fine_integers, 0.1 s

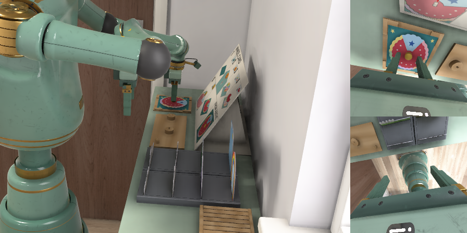R 285 17 221, 0 0 -100, 0 -100 0, 110. L 429 517 41, -1 1 -100, -6 -100 -1, 42. Base. Camera 387 -1323 817, 2 90 -43, 100 0 5
28484,1740,22109,31412,-8,-15,11000,42867,51731,4127,-31283,915,171,4231,0,0,0

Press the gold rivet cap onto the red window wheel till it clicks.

28474,1738,22106,31415,-8,-5,11000,41983,51764,7272,-31297,920,179,8231,-3,2,2
